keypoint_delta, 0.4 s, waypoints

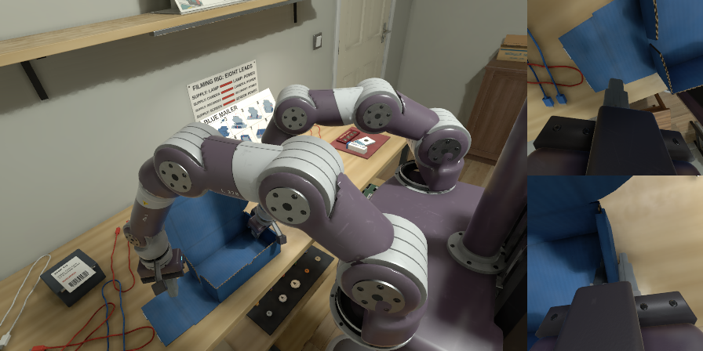R -83 727 688, -27 90 34, 73 -4 68, 15. L -289 648 433, 0 100 0, 99 0 15, 0. Base. Camera 751, -5 58 81, 100 9 0

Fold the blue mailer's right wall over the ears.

R501501497502495514491494504 L498501501 B500500500
